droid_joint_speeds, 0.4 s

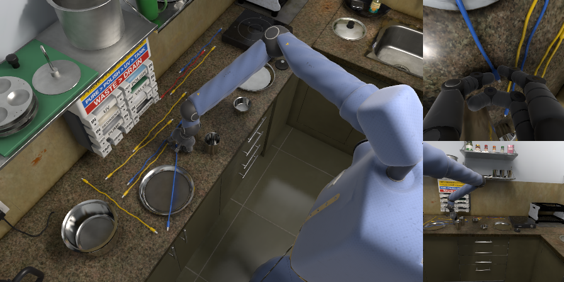R joints 84 30 -115 93 -55 -27 145, 851 -152 16, 36 -5 -93, 93 10 36, 0, tips 0 -9 168, 15 17 177, -15 -25 119. Torso joints 860. Base. Camera 200 567 1502, 30 -47 -83, -84 -54 0

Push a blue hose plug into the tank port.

[0.00, 0.00, 0.00, 0.00, 0.00, 0.00, 0.00, 1.00, 0.000, 0.003, -0.007, 0.000, -0.033, -0.017, 0.000, 0.000, 0.000, 0.000, 0.000, 0.000, 0.000]
